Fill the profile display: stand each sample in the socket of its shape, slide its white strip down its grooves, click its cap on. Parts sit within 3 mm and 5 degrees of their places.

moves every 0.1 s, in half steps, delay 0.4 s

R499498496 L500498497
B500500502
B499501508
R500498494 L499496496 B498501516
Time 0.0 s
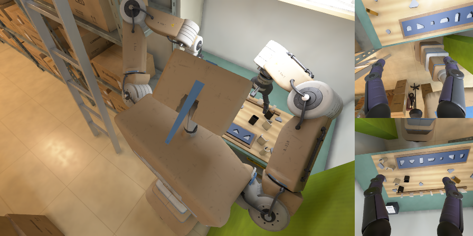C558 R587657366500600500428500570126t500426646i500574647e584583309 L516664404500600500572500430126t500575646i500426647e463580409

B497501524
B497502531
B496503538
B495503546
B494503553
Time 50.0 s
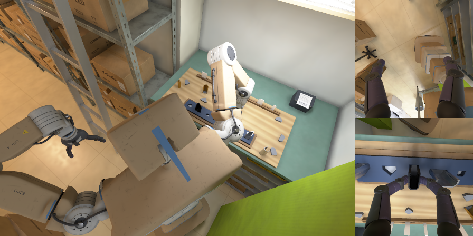C558 R581724380501600500418501558018t500482645i500517646e547612389 L397682321500600500587500550126t500575646i500426647e371608275

Rt500496500i500504500
R501498499t500494499i500506500
R501490499t500494500i500506500
R500474497i500504501
R500454497t500494501i500507501
R502428496t500491501i500509501e480440456
R509410492i500508500
R536420474499504501500t500495500
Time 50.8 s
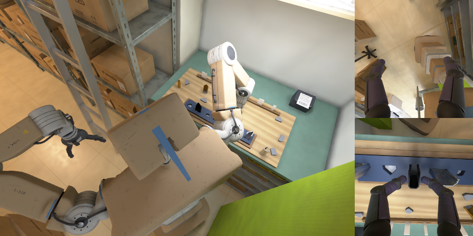C558 R581723380501600500418501558032t500475645i500524646e546611388 L397682321500600500587500550126t500575646i500426647e371608275

R564446457499510501500
R578478443500522500500
R580502430500534500500i500501500
R575518422499544501500e599508495
R566526419500548500500e599514489
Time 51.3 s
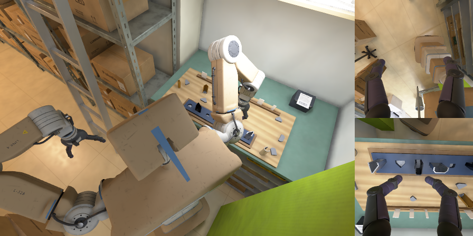C558 R588703375500600500420500560051t500466646i500533647e547595376 L397682321500600500587500550126t500575646i500426647e371608275

R565528420499548499500e598522485
R567530423499548499500
R569532424499548499500
R567530429499544499500e584554487
R563528435499538499500e574562494
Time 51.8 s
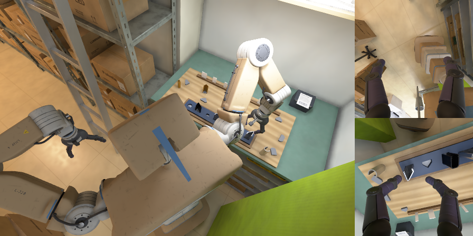C558 R608708355499600501450499587052t500465646i500534647e575598373 L398682321500600500587500550126t500575646i500426647e371608275

R554522446500528497500e558560495
R539514460500518497500e541544491
R525508471501510499500e527532497
R512504483
hold
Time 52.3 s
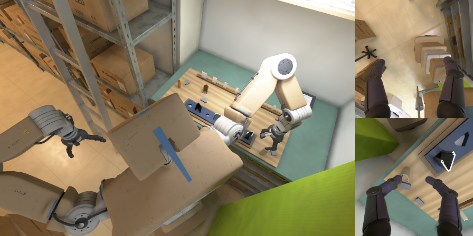C558 R625717338499600500485500599052t500465646i500534647e597612369 L398682321500600500587500550126t500575646i500426647e371608275

hold
hold
R499508499499496499500
R499520499499490499500
R499526499500490500500
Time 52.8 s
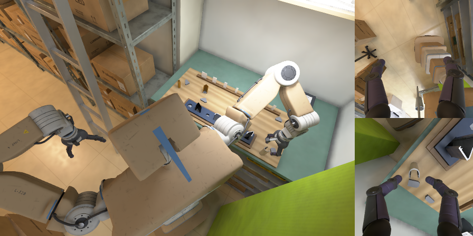C558 R629718334500600501490499599052t500465646i500534647e602616368 L398682321500600500587500550126t500575646i500426647e371608275

R499524499500494500500t500506500i500494500
R497518497t500512500i500488500
R497510497t500512500i500488500
Rt500511500i500488500
R500498497t500507498i500490497
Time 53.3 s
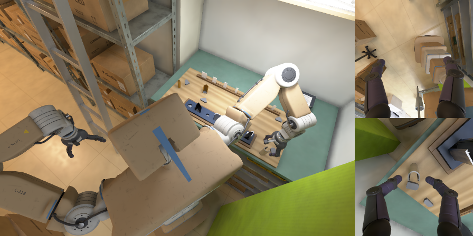C558 R629723334500600500484500599052t500465646i500534647e603618368 L398682321500600500587500550126t500575646i500426647e371608275

Rt500504500i500496500
Rt500507498i500491497
Rt500513495i500482493
Rt500517493i500474489
R500494497t500515494i500477491
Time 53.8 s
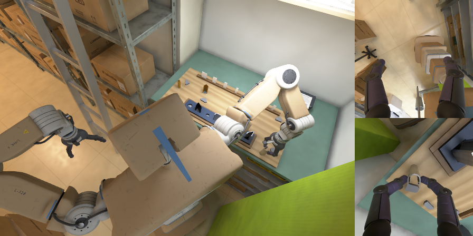C558 R628725334500600500484500599024t500479646i500520646e604620368 L398682321500600500587500550126t500575646i500426647e371608275

R500480497
R499464496i500478492
R497440497t500514495i500479492
R499424499
R500424497t500513495
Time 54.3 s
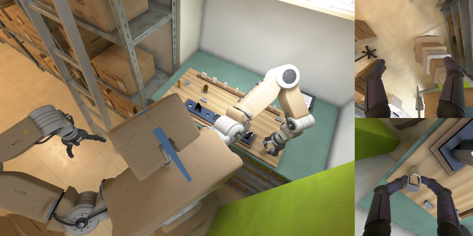C558 R629724334500600500484500599022t500481646i500520646e603619368 L398682321500600500587500550126t500575646i500426647e371608275

R500434497i500480492
R500452497
R500468497
R500482497
hold
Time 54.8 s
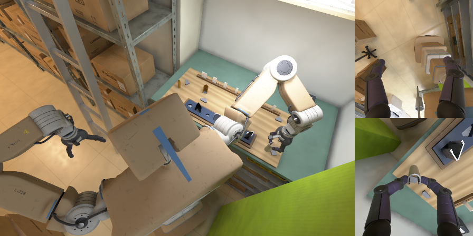C558 R628708334501600500484500599022t500481646i500520646e597612369 L397682321500600500587500550126t500575646i500426647e371608275

R500496497
hold
B501500502
B506503511
B514509526
B523515543
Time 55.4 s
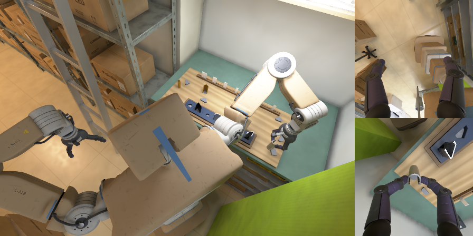C558 R628703335500600500484500599022t500481646i500520646e594608369 L398682321500600500587500550126t500575646i500426647e371608275

B530518555
B532520559
B531520558
B526516549
B518510533
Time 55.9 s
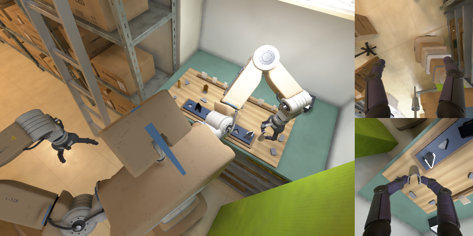C558 R612702355500600500472500596022t500481646i500520646e574608385 L384682314500600500580500560126t500575646i500426647e364608265

B509505516
hold
hold
hold
hold
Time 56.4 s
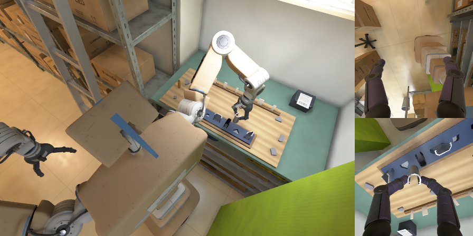C558 R588702378500600500458500591022t500481646i500520646e547608402 L368682304500600500570500571126t500575646i500426647e356608252

hold
R499496496
hold
hold
hold
